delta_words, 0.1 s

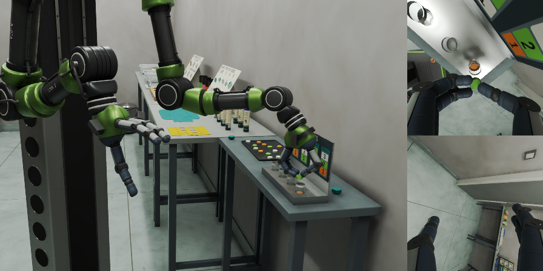R -107 254 731, 65 54 -54, 42 -84 -34, 126, tips 0 -75 146, 12 74 147, -12 74 147. L 288 406 1094, 5 100 -5, 80 -7 -59, 7, tips 0 13 129, 12 -12 130, -12 -11 131. Base. Camera 484, 1 26 97, 100 -3 0

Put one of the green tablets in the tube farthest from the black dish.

R right 0i500500500m500500500 L right 2 down 2 away 2 close 4t500498499i500502499m500502499 B500500500
